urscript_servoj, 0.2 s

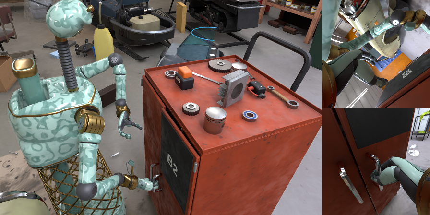R joints 147 137 -27 105 -61 47 -5, 304 -267 543, 71 34 -61, 43 -90 0, 0, tips 13 39 102, 17 43 106, 6 40 105. L joints 117 -9 38 120 -72 60 -98, 247 -176 818, 44 -90 -3, 90 44 1, 56, tips 13 -5 105, 18 -74 106, 4 -73 105. Torso joints 499. Camera -6 -885 1502, 38 71 -59, 89 -46 2
servoj([2.5731, 2.3957, -0.4766, 1.8361, -1.0688, 0.8168, -0.0889]) # right
rq_move(255) # right
set_thumb([0.013, 0.039, 0.102]) # right
set_index([0.017, 0.043, 0.106]) # right
set_middle([0.006, 0.040, 0.105]) # right
servoj([2.0359, -0.1633, 0.6719, 2.0894, -1.2572, 1.0395, -1.7018]) # left
rq_move(78) # left
set_thumb([0.013, -0.005, 0.105]) # left
set_index([0.018, -0.074, 0.106]) # left
set_middle([0.004, -0.073, 0.105]) # left
set_torso([0.499])

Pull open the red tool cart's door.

servoj([2.5324, 2.3570, -0.5287, 1.8439, -1.1223, 0.8863, 0.0071]) # right
set_thumb([0.014, 0.047, 0.100]) # right
set_index([0.016, 0.032, 0.102]) # right
set_middle([0.004, 0.036, 0.103]) # right
servoj([2.0294, -0.1665, 0.6689, 2.0850, -1.2584, 1.0410, -1.7038]) # left
rq_move(77) # left
set_torso([0.501])
